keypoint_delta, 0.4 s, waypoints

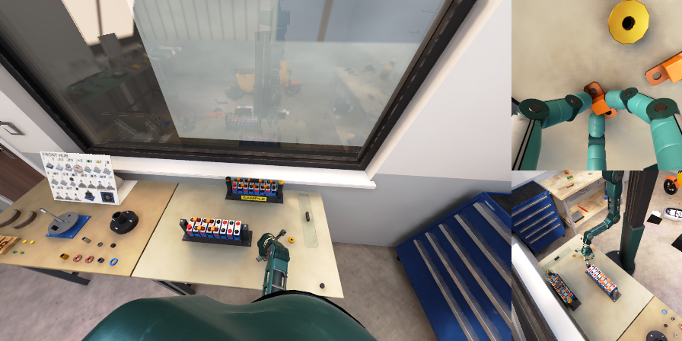R 46 864 280, -8 100 3, 19 4 -98, 17, tips 0 -15 152, 17 10 152, -14 8 153. Base. Head 34 46. Camera 1731, 0 72 70, 100 0 0

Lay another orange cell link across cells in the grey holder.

R469427569509503469522499504t500507497i489493495m512494494 B500500500
